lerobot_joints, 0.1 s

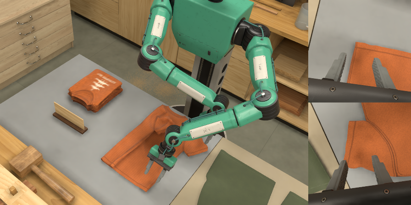R joints 80 -22 -106 75 -107 83 -68, 444 256 72, 20 -9 -97, -21 -98 5, 46. L joints 88 32 -114 82 66 -45 67, 755 193 73, 48 -7 -88, 1 -100 9, 51. Torso joints 676. Base. Camera 1434 567 1304, -60 -36 -72, -58 81 8
{"right_j1.pos": 80.4, "right_j2.pos": -21.7, "right_j3.pos": -105.9, "right_j4.pos": 74.6, "right_j5.pos": -106.7, "right_j6.pos": 82.9, "right_j7.pos": -67.7, "right_grip.pos": 42, "left_j1.pos": 87.9, "left_j2.pos": 32.1, "left_j3.pos": -114.1, "left_j4.pos": 81.5, "left_j5.pos": 65.5, "left_j6.pos": -45.2, "left_j7.pos": 66.6, "left_grip.pos": 46, "t1.pos": 676.1, "forward.pos": 0.0, "left.pos": 0.0, "turn_left.pos": 0.0}

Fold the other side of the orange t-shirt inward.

{"right_j1.pos": 80.2, "right_j2.pos": -22.0, "right_j3.pos": -105.9, "right_j4.pos": 74.0, "right_j5.pos": -107.2, "right_j6.pos": 82.4, "right_j7.pos": -66.6, "right_grip.pos": 43, "left_j1.pos": 87.9, "left_j2.pos": 32.1, "left_j3.pos": -114.1, "left_j4.pos": 81.5, "left_j5.pos": 65.5, "left_j6.pos": -45.2, "left_j7.pos": 66.6, "left_grip.pos": 46, "t1.pos": 676.2, "forward.pos": 0.0, "left.pos": 0.0, "turn_left.pos": 0.0}
